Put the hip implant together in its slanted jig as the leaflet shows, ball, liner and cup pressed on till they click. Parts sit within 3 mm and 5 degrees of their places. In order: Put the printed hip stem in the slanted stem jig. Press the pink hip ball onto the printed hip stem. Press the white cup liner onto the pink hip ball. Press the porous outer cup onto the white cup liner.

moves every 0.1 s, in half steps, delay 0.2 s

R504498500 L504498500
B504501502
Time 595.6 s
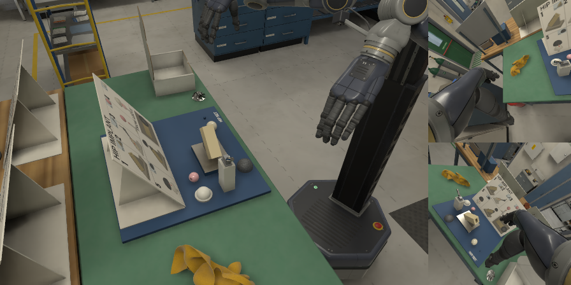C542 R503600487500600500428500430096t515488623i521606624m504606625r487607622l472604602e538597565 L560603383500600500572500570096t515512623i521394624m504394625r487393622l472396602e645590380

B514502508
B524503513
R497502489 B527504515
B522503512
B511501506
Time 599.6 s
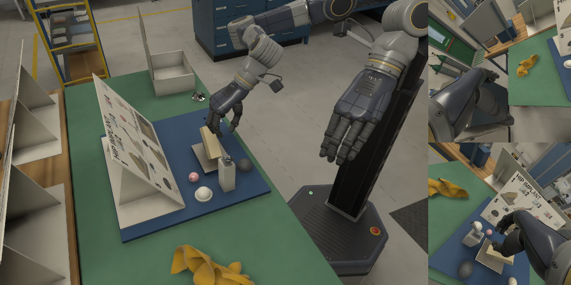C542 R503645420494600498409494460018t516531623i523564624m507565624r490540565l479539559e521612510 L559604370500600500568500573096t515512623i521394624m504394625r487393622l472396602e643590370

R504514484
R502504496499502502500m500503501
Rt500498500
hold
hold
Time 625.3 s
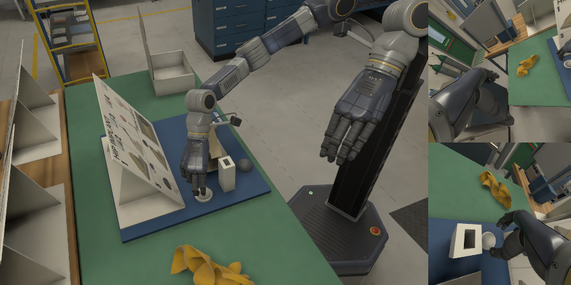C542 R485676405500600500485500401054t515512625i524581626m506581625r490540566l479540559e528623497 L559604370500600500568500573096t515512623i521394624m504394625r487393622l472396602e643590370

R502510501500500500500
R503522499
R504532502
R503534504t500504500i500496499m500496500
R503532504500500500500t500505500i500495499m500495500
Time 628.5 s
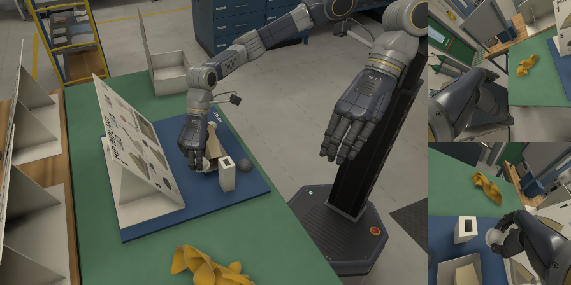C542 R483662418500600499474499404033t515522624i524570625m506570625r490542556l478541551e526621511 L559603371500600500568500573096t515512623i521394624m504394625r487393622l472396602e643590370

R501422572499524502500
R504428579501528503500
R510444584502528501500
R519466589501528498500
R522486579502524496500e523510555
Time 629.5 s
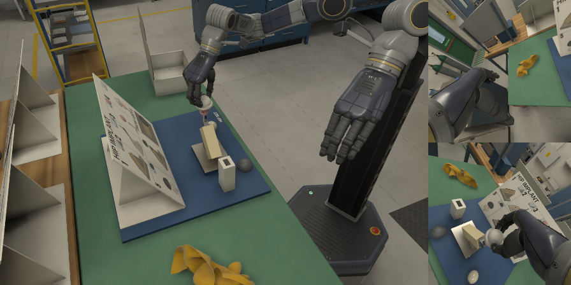C542 R487637456500600500438500422033t515522624i524570625m507569625r490543556l478542551e531620541 L559603371500600500568500573096t515512623i521394624m504394625r487393622l472396602e643590371

Ri499492498
R503502499t501519495i499489497m500492497
R503512499t501520495m500491497
R504520502
R504524502
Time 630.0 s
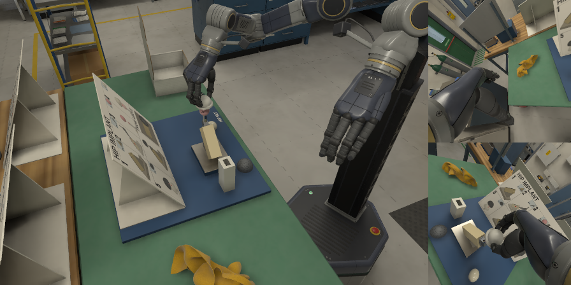C542 R486638456500600500437500422033t516522624i523570625m506569625r490543556l478542551e531621541 L559604371500600500568500573096t515512623i521394624m504394625r487393622l472396602e643590370

R502524501
R502522501
R502522501
R503524499
R503522499t500520495
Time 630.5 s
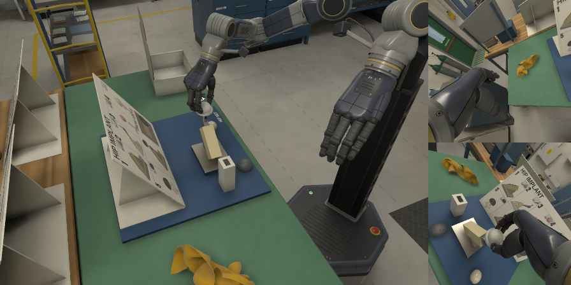C542 R486645456500600500437500422033t516522624i523570625m506569625r490543556l478542551e534625541 L559604370500600500568500573096t515512623i521394624m504394625r487393622l472396602e643590371

R503530499t501524493i499488497m500491496
R503534499t501527492i499487497m500489496
R503532499t503530491i499486497m500488496
hold
hold
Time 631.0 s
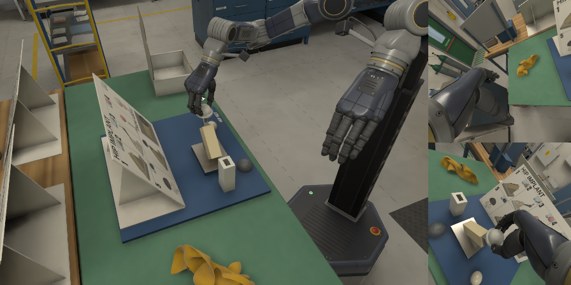C542 R486646456499600499437498422033t515522624i523570625m506568624r490543556l478542551e535626541 L560603371500600500568500573096t515512623i521394624m504394625r487393622l472396602e643590371

hold
R503516499
R503504499t502523494i499489497m500491497
R503502499t501507499i500496499m500497499
R503502499t500499500i500501500m500501500e498494504
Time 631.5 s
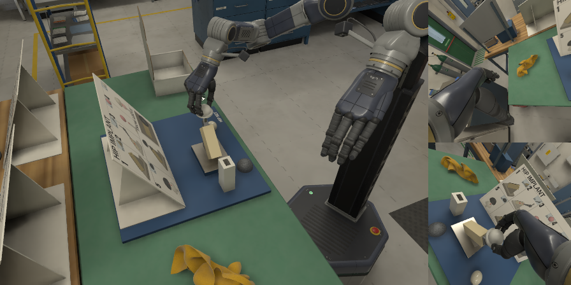C542 R486646456499600499437499422032t515522624i524570625m506569625r490543556l478542551e535626541 L559604370500600500568500573096t515512623i521394624m504394625r487393622l472396602e643591371

R504500500t500498500i500503500m500502500
Rt500498500i500504500m500504500
R504498502t500497500i500504500m500505500
R504492502t500492500i500509501m500512501r500498503l500500503
R502476501t500494500i500508500m500513501r500499503l500499503
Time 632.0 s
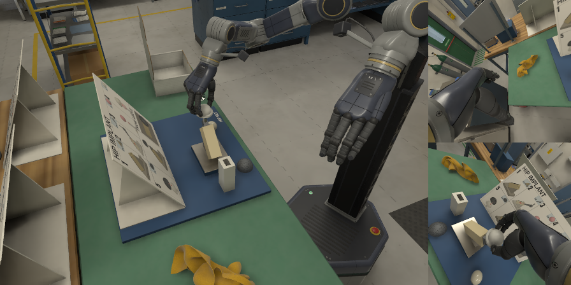C542 R486646456500600500437500422039t514518624i524573625m506571624r490543556l478542551e534625541 L559604370500600500568500573096t515512623i521394624m504394625r487393622l472396602e643590371

R506460497t500499500i500503500m500505500r500498506l501498506
R524458488t501494500i500508500m500507500r500499503l500498504
R545470478501498498500m500505500l500500503
R563508470r500500502l500500502
R572550465502498501500t500498500e514530489
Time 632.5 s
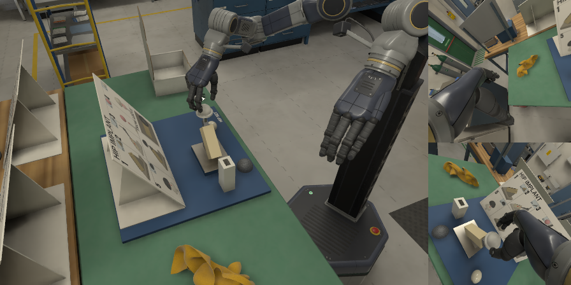C542 R489639454500600500438500422060t515510624i524584626m506585625r490541562l478539557e532622541 L559603371500600500568500573096t515512623i521394624m504394625r487393622l472396602e643590370

R574572466501498503500r500500502e524542492
R569576466r500500502l501500501e531548489
R563580465r500500502e533550483
R556584461e532548481
R548586460r500499501e530544477
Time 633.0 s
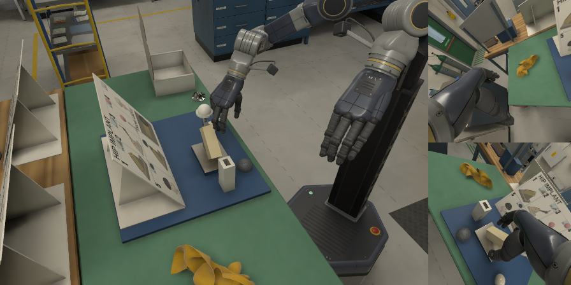C542 R507654445500600501439500421066t515506624i524587626m506587625r490541565l479539559e536630538 L559603370500600500568500573096t515512623i521394624m504394625r487393622l472396602e643590371

R540580462e528538476
R531564471498502499500e522528480
R522544480
R512522490
R505506498
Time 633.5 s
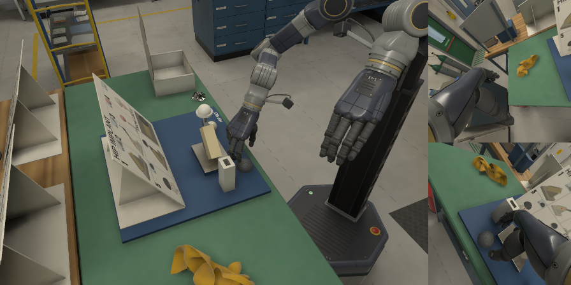C542 R518675435500600500438500422066t515506624i524587626m506588625r490540566l479539559e544641532 L559604370500600500568500573096t515512623i521394624m504394625r487393622l472396602e643590371

hold
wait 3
R499498502
hold
hold
R502500501
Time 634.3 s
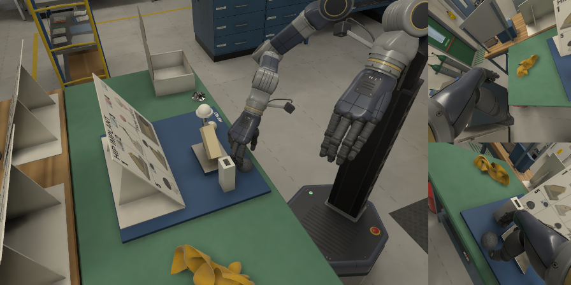C542 R518677434500600500438500422066t515506624i524587626m506588625r490540566l479539559e545642532 L559604370500600500568500573096t515512623i521394624m504394625r487393622l472396602e643590371

hold
R502502501
R502510501
R504522502
R504532502
R504536502t500504500i500497500m500496500
R504534502t500505500i500496500m500495500
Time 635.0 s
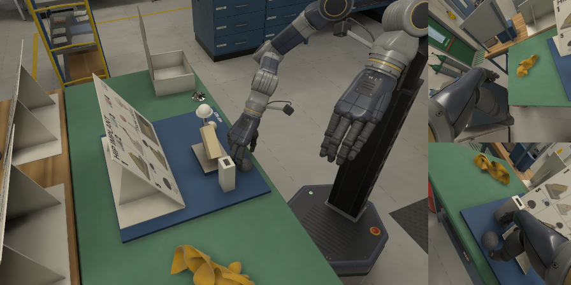C542 R518680434500600500438500422066t515506624i524587626m506588625r490540566l479539559e547643532 L559604370500600500568500573096t515512623i521394624m504394625r487393622l472396602e643590371

R504528502t500505500i500496500m500495500
R502516501t500505500i500496500m500495500
Rt500504500i500495500m500495500
Rt500504500i500495500m500495500
Rt500504500i500495500m500495500
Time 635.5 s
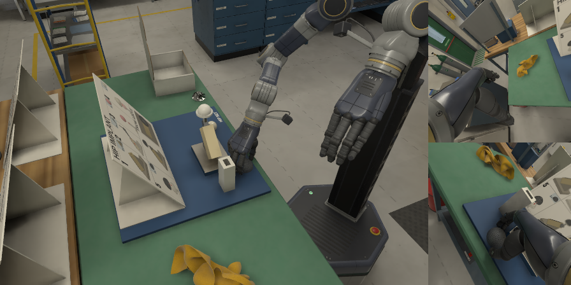C542 R518688434500600500438500422055t515512624i524583626m506581625r490540566l479539559e550646532 L559604370500600500568500573096t515512623i521394624m504394625r487393622l472396602e643590371

Rt500504500i500495500m501495500
Rt500499500i500494500m501500500
Rt500501500i500499500m500499500
Rt500509499i499497499m500496499r500500499l500500499
Rt501518498i499493499m500492498r500500497l500500497
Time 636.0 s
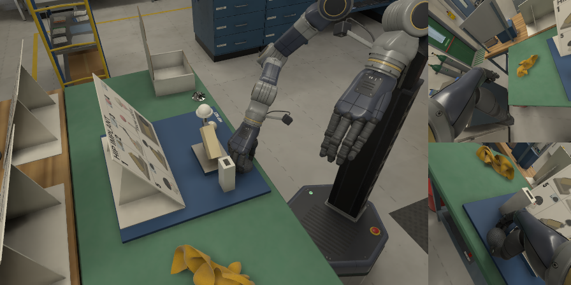C542 R518688434500600500438500422047t515515625i524575626m507576626r490540566l479539559e550646532 L559604370500600500568500573096t515512623i521394624m504394625r487393622l472396602e643590371

Rt502522496i499490498m500490497
Rr500500497l501500497
R502496501t501521496i499489498m499488497r500500497
R502482501r500500497l501501498e488490498
R501462503r500500497l500500498e480486499
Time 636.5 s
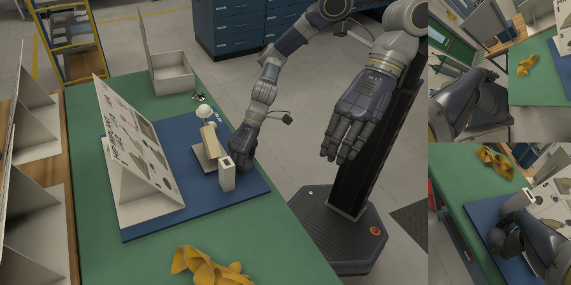C542 R518688434500600500438500422043t515517624i524575625m507575625r490540562l479539556e550646532 L559604370500600500568500573096t515512623i521394624m504394625r487393622l472396602e643590371

R493440510499502502500e477480501
R486424518t501522495m500489497r500501497l500500498e470474505
R477414527498504499500e468470510
R472414533e469468513
R468414535498504499500r499501499l500501499e469464513
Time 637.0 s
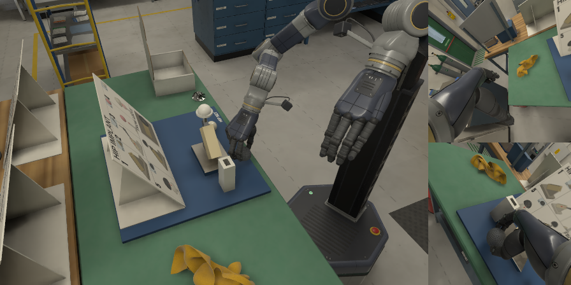C542 R515671438500600499436499423043t515517624i524574625m506575625r490541557l479540552e544640534 L559604370500600500568500573096t515512623i521394624m504394625r487393622l472396602e643590370

R466414534498504499500e469460513
R464414535498504499500e468458510
R462416534499504497500r500502499l500501499e468456510
R457420534501504498500e467454508
R449426532502506501500e469452504
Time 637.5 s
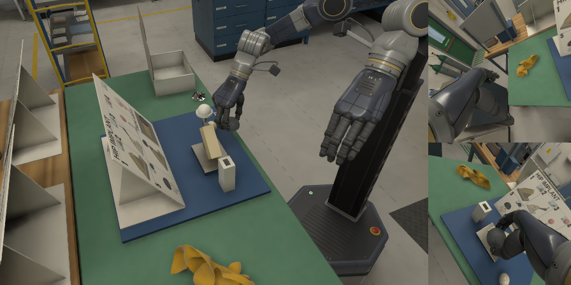C542 R506650446501600497434499425043t515517624i524574625m506575625r490541557l478541552e538632538 L559604370500600500568500573096t515512623i521394624m504394625r487393622l472396602e643590371

R439446531502510501500e476458503
R435466529502512501500
R445490523504512502500
R463504515504512502500
R483506507
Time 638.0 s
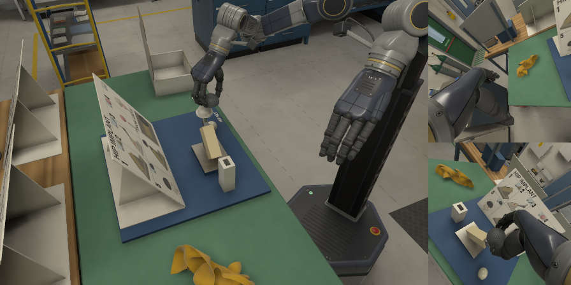C542 R490636455501600499428500431043t515517624i524574625m506575625r490543556l478542551e531621540 L559604370500600500568500573096t515512623i521394624m504394625r487393622l472396602e643590370

hold
hold
hold
hold
hold
